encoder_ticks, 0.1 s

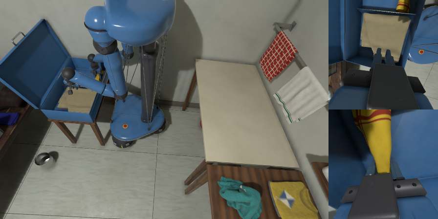R joints -1 -8 89 0 -81 -88, 376 -211 51, 0 0 -100, 100 -1 0, 38. L joints -2 -11 130 20 -103 -84, 399 133 280, 24 -34 -91, -97 1 -26, 14. Torso joints 561. Base. Camera -183 935 1215, -6 -58 -81, -99 -3 10
2038,1961,3056,2047,1124,1041,38,2031,1926,3523,2276,880,1089,14,561,0,0,2048

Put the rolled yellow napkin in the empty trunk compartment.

2037,1971,3040,2047,1131,1042,33,2031,1926,3523,2276,880,1089,14,561,0,0,2048
